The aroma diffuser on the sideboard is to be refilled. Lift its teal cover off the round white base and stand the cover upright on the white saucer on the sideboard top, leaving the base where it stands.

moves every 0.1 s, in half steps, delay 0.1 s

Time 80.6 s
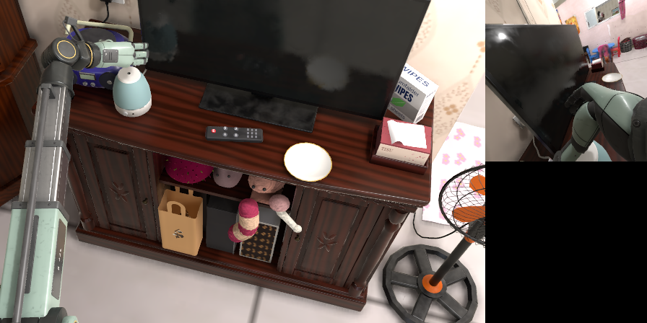C553 R437753535510556582599500487096t515474615i521592626m504585625r487591622e405733470

Rt500502502m500495500r500496500
Rt500503502i500497500m500495500r500496500
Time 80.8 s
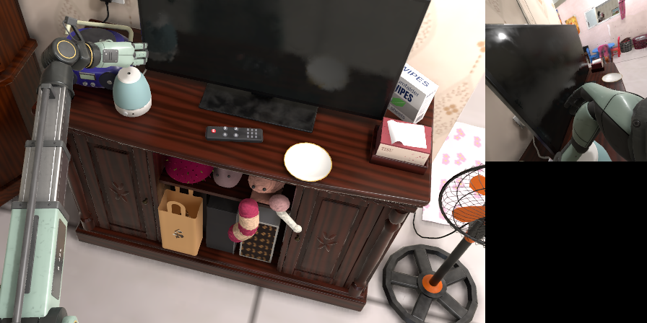C553 R437753535510556582599500487096t515475615i521591626m504583625r488589622e405733470

Rt500504502i500496500m500495500r500495500
Rm500495500r500495500
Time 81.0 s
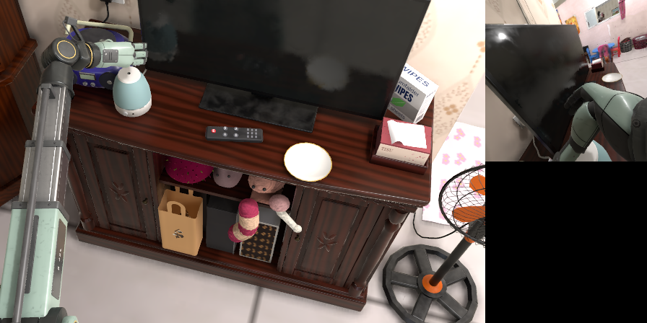C553 R437753535510556582599500487092t515477617i521588626m504579625r488586622e405733470

Rt500503502i500496500m500495500r500495500
Ri500496500m500495500r500495500
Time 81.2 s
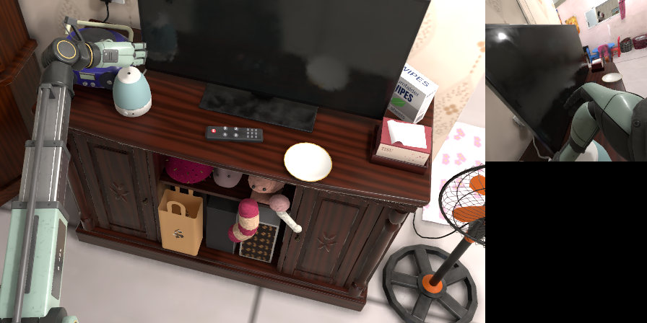C553 R437753535510556582599500487087t515479618i521586626m504576625r488583622e405733470

Rt500502501i500496500m500495500r500495500
Rt500502501i500496500m500495500r500495500
